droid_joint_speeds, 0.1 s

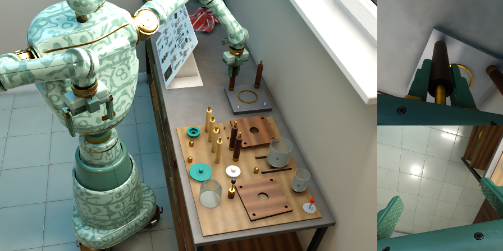R joints 133 37 -102 96 -101 122 -164, 430 -181 489, 0 0 -100, 0 100 0, 110. L joints 51 111 -95 92 122 -51 -29, 158 664 127, 1 0 -100, 26 97 0, 25. Torso joints 399. Base. Camera 1249 -488 1314, -55 45 -70, 61 79 3

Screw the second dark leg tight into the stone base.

[0.00, 0.00, 0.00, -0.01, 0.00, 0.00, -0.01, 0.00, 0.39, 0.02, -0.22, -0.01, -0.11, -0.17, -1.83, 0.86, 0.000, 0.000, 0.000, 0.00]
